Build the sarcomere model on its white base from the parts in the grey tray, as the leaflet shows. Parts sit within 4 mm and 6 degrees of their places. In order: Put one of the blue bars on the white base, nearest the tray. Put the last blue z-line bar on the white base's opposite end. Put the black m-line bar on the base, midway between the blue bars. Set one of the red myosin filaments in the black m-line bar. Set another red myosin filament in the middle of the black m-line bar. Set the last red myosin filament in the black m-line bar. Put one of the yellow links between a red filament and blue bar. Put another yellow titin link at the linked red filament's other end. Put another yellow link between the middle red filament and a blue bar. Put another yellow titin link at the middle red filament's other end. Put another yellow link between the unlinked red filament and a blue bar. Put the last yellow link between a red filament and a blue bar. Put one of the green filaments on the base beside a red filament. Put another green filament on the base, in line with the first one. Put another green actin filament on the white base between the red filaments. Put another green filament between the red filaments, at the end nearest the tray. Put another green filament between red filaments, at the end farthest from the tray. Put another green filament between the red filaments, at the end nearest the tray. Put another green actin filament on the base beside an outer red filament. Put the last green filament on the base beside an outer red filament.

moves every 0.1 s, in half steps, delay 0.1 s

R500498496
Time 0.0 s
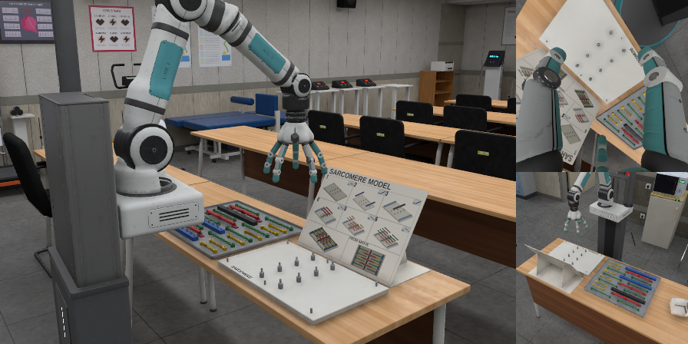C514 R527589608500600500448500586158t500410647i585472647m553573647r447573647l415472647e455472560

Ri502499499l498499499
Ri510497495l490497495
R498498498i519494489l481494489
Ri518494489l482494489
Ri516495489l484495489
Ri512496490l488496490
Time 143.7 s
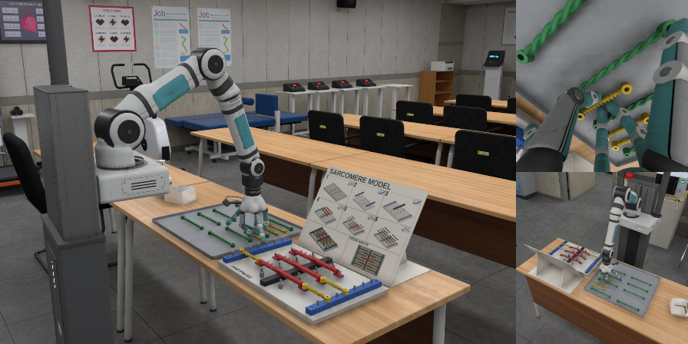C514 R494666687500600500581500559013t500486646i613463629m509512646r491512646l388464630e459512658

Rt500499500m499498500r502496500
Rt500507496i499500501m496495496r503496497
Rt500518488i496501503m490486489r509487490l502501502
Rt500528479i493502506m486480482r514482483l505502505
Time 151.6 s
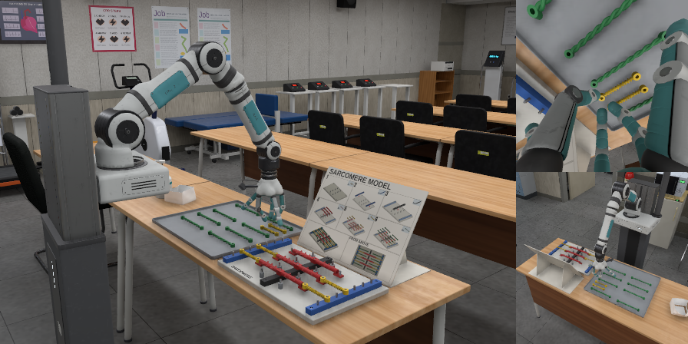C514 R509653692500600500581500559020t500482647i613463629m510515646r489515646l389464631e459508653

R501544534
R501534512
R500514500l498499498
R500500498
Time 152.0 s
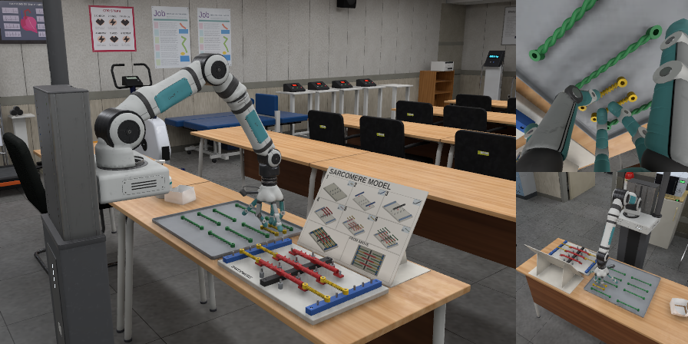C514 R509661699500600500581500559020t500482647i613463629m510515646r489515646l388464630e461517659

hold
Rl500500499
R500506496
R500518496
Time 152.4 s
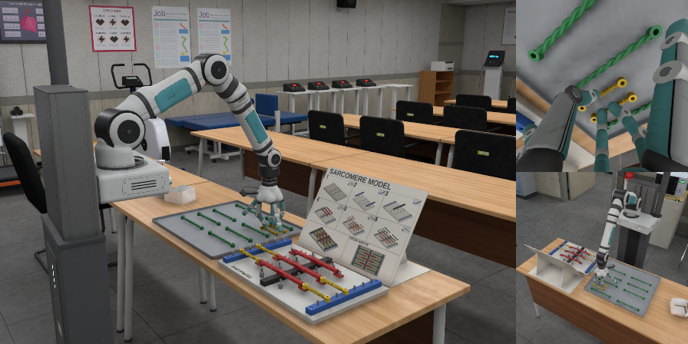C514 R509661699500600500581500559020t500482647i613463629m510515646r489515646l388463630e461517659

R502524498l497499497
R502522498l496499496
R498514496l496499496
R498504496
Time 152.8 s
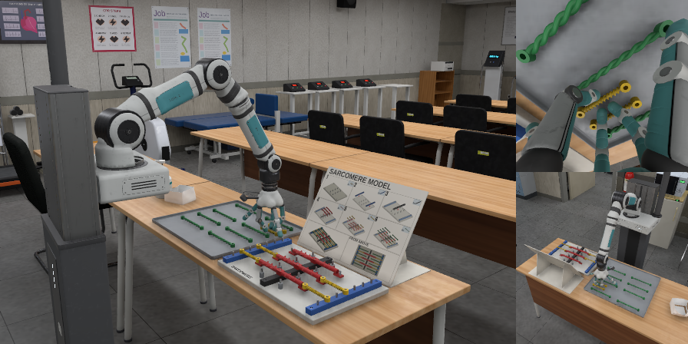C514 R509666699500600500581500559020t500482647i613463629m510515646r489515646l390464631e462520660

Rl496499496
R500498498l496499496
hold
Rt500504499m499498500r502498500l498499498
Rt500506499m498497500r503496500
Rt500505500
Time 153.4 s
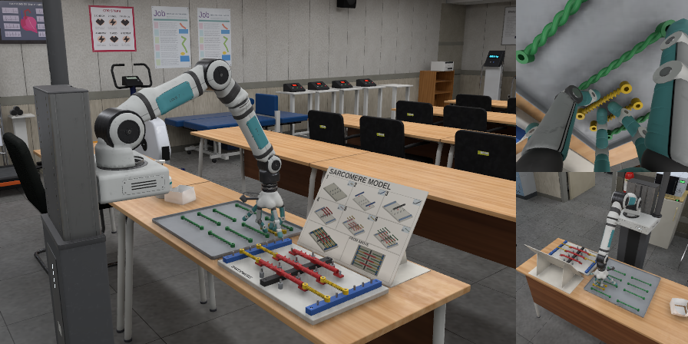C514 R509666698500600500581500559019t500482647i613463629m510515646r490515646l389464631e463521660

Rt500504500m497496500r503496500
Rt500503500r503496500
Rt500499500m497496500r500499500
Rt500507496m497495497r504495496
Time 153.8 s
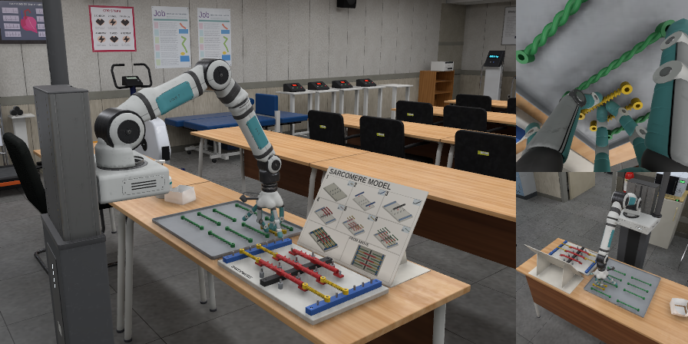C514 R509666698500600500581500559011t500487647i613463629m508512647r492511647l389464631e463521660

Rt500519488i497501503m491487490r510486489l501500501
Rt500528480i494502506m487482484r514480483l504501504
Rt500525482i493502506l507502506
R500490498i493502506r512481485l507503506
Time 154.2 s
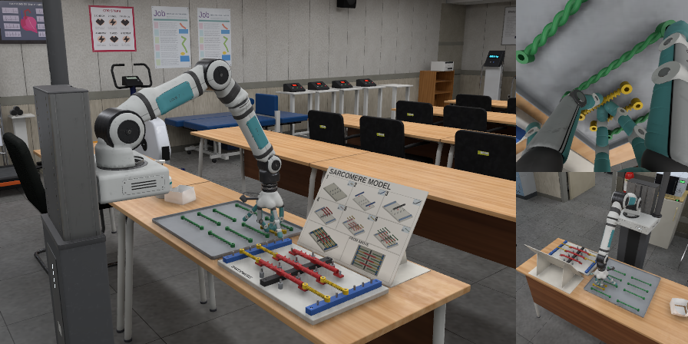C514 R509666698500600500581500559007t500489646i611464631m506510646r494510646l390464632e463521660

R500478498i494502505l506502505
R501458494t500524482i494502505l505502504
R502438484
R510434461
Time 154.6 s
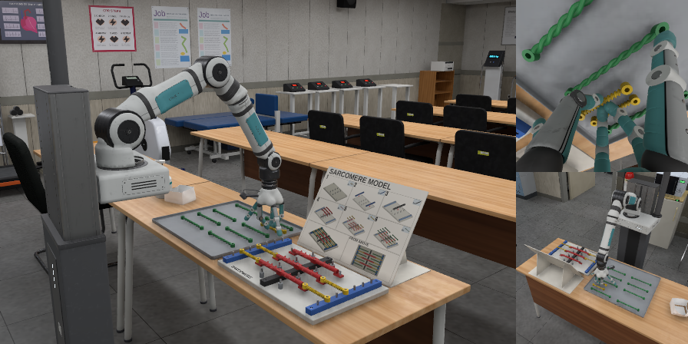C514 R509662698500600500581500559006t500490646i603466638m506510646r494510646l398467638e462517659

R520442432498500500500m489481485r512480485
R527460407
R532478396
R536492392
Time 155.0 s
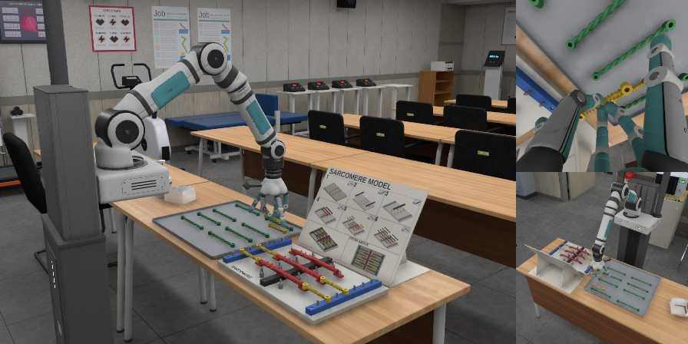C514 R513650685500600500581500559006t500490646i600467640m506510646r494510646l400468640e461507650

R538498392500502500500
R538500394
R538498394
R540498394
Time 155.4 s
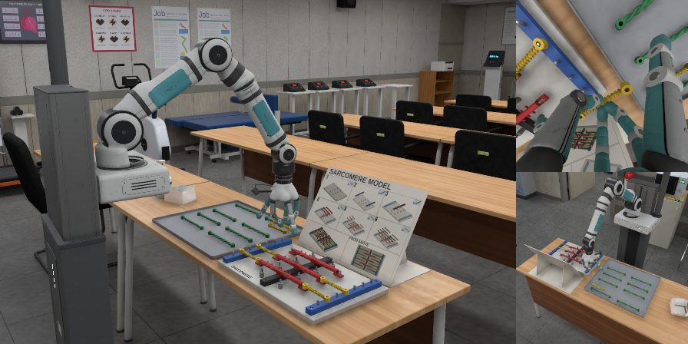C514 R522650663500600500581500558006t500490646i600467640m506510646r494510646l400468640e466505638

R542498396
R544500397
R544498397m489481485r511480485l501500500
R544498397
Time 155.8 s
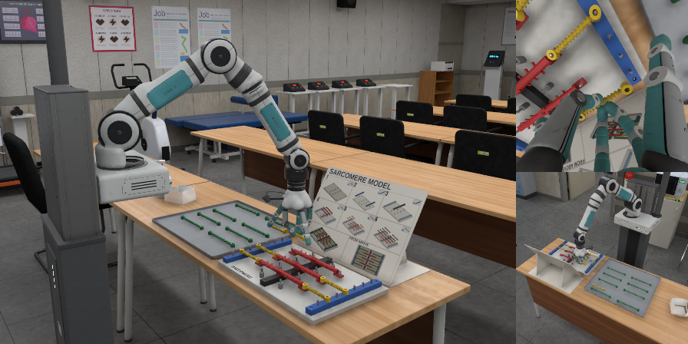C514 R531650641500600500581500559006t500490646i600467640m506510646r494510646l400468640e471506626

R546498397
R549498399m490481485r510480485l504501502
R551498401l506502503
R551498401
